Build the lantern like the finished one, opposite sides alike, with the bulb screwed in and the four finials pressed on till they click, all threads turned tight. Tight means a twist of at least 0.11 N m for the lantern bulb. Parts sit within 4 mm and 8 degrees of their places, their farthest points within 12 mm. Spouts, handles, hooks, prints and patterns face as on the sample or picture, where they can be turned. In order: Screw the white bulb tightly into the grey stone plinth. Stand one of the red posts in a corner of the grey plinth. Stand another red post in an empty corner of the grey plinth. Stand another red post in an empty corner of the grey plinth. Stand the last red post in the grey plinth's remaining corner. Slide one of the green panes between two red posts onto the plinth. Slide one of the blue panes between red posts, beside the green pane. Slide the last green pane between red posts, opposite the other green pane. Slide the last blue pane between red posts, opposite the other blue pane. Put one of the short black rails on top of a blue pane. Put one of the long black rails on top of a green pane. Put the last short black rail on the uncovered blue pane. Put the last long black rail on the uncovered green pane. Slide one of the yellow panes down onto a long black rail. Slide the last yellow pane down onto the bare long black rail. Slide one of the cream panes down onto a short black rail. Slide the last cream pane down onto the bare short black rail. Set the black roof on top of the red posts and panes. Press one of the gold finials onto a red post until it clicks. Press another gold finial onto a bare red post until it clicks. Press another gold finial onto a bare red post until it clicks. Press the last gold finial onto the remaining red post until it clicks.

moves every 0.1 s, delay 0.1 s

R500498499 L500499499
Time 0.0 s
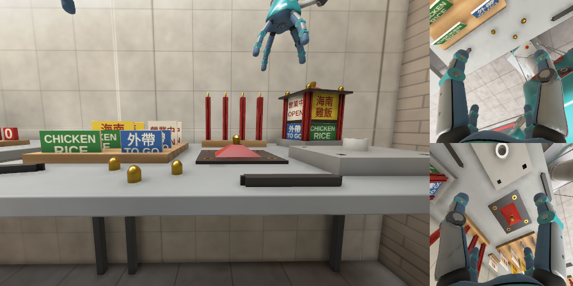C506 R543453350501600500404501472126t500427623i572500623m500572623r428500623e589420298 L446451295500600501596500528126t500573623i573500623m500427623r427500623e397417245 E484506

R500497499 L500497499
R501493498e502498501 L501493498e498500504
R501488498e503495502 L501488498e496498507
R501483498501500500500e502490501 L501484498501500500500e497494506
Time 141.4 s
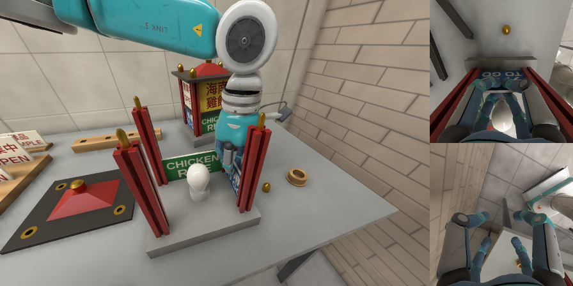C535 R621546276500600501400500507055t500466623i534500623m500534623r466500623e641456216 L510554306500600500587500451006t500510623i510500623m500491623r491500623e440485315 E515535

Li487501493m501512493r514501492
Lt500494497i490501495m501509495r511501494
Lt500498499i497500498m500503498r504500498
Lt500501500i501500500m500499500r499500500
Lt500502500i502500500m500498500r498500500
Lt500503500i503500500m500497500r497500500
Lt500504500i504500500m500496500r496500500
Lt500508500i507500500m500493500r491500500
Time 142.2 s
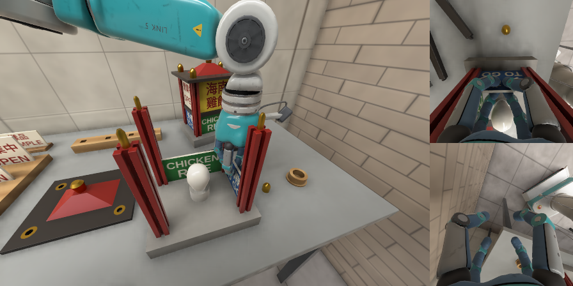C535 R621546276500600501400500507055t500466623i534500623m500534623r466500623e641456216 L510554306500600500587500451013t500514623i513500623m500487623r488500623e440485315 E515535

Lt500506500
Lt500503500i504500500r495500500
hold
L499497499
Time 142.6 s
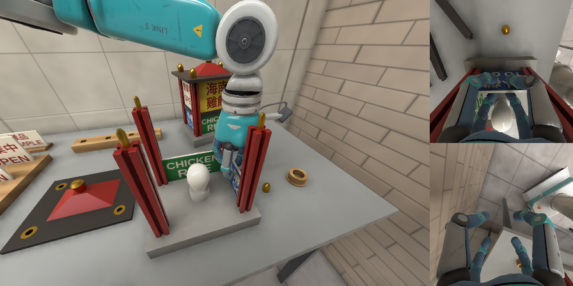C535 R621546276500600501400500507055t500466623i534500623m500534623r466500623e641456216 L510554306500600500587500451024t500519623i519500623m500482623r481500623e440485315 E515535

L499491500
L500483500
L500472500
L499462499
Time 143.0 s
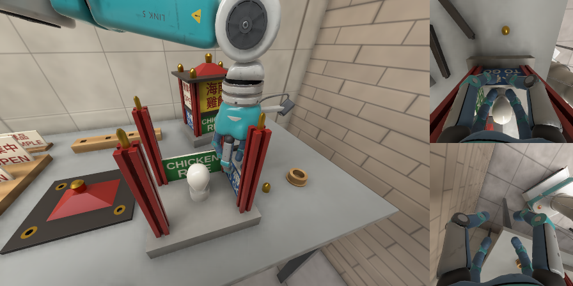C535 R621546276500600501400500507055t500466623i534500623m500534623r466500623e641456216 L510548306500600500587500451024t500519623i519500623m500481623r481500623e439481315 E515535

L499454499
L499450499
L500449500
L500450500
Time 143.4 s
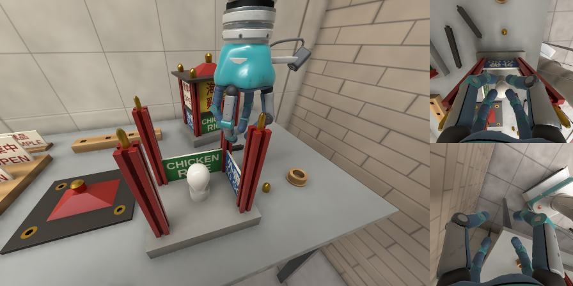C535 R621546276500600501400500507055t500466623i534500623m500534623r466500623e641456216 L510527306501600500587499451024t500519623i519500623m500481623r481500623e438470317 E515535

L499453500
L499458499
L500468499
L500478499
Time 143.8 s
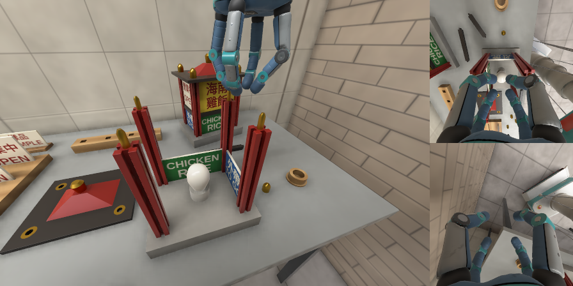C535 R621546276500600501400500507055t500466623i534500623m500534623r466500623e641456216 L510510306501600500587499451024t500519623i519500623m500481623r481500623e438460316 E515535

L500489500
L500496500
L500499499
hold
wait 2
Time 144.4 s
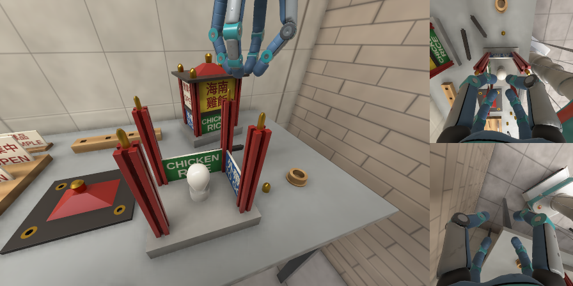C535 R621546276500600501400500507055t500466623i534500623m500534623r466500623e641456216 L510507306501600499587499451024t500519623i519500623m500481623r481500623e438459316 E515535

B500500503
B500500513
B500500528
R499498500 B500501543
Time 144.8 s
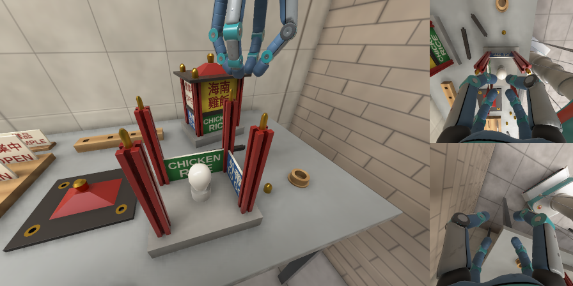C535 R621546276500600501400500507055t500466623i534500623m500534623r466500623e641456216 L510507306501600499587499451024t500519623i519500623m500481623r481500623e438459316 E515535

B500502554
R499499501 L499499501 B500503563
B500505570
R499499501 L499499500 B500507572
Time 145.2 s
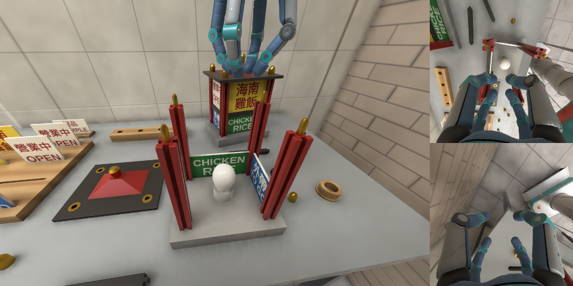C535 R620546276500600501400500507055t500466623i534500623m500534623r466500623e641456216 L510507306501600500587499451024t500519623i519500623m500481623r481500623e438459316 E515535

B500510572
B500512568
B499514560
B498517549
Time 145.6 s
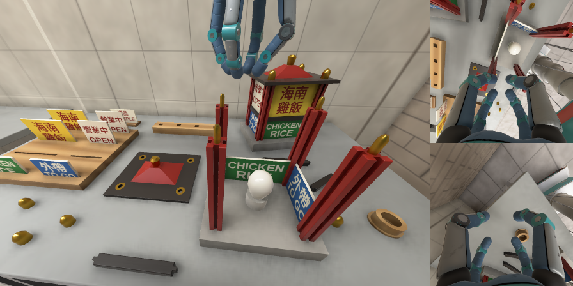C535 R620546276500600500400500507055t500466623i534500623m500534623r466500623e641456216 L509507306501600499587499451024t500519623i519500623m500481623r481500623e438459316 E515535

R501499498 B498519539
B497521527
R500499499 B497523514
hold
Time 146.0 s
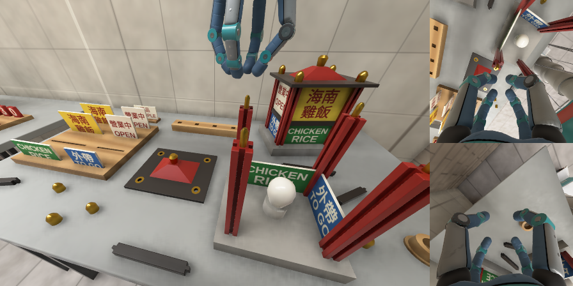C535 R620546276500600500400500507055t500466623i534500623m500534623r466500623e641456216 L509507306501600499587499451024t500519623i519500623m500481623r481500623e438459316 E515535

hold
L500498499
hold
hold
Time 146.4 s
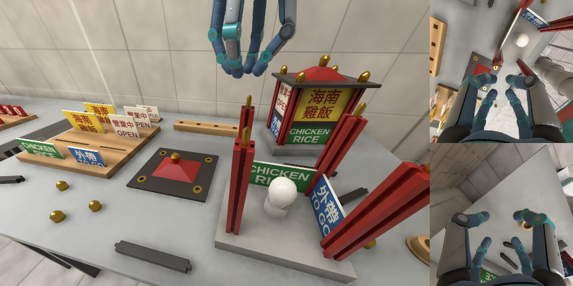C535 R620546276500600501400500507055t500466623i534500623m500534623r466500623e641456216 L510507306501600499587499451024t500519623i519500623m500481623r481500623e438459316 E515535

hold
hold
hold
R500499499
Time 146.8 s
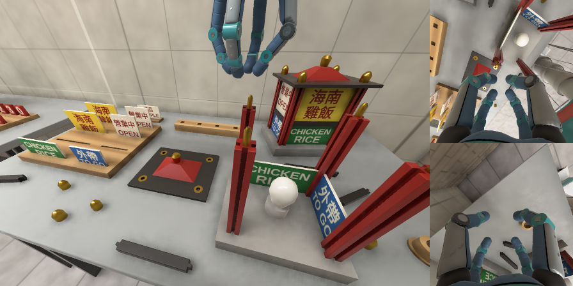C535 R620546276500600501400500507055t500466623i534500623m500534623r466500623e641456216 L510507306501600499587499451024t500519623i519500623m500481623r481500623e438459316 E515535

Lt500501500i501500500m500499500r499500500 B500500500
L495499500t500502500i502500500m500498500r498500500
L488500502
L477502503500499500500
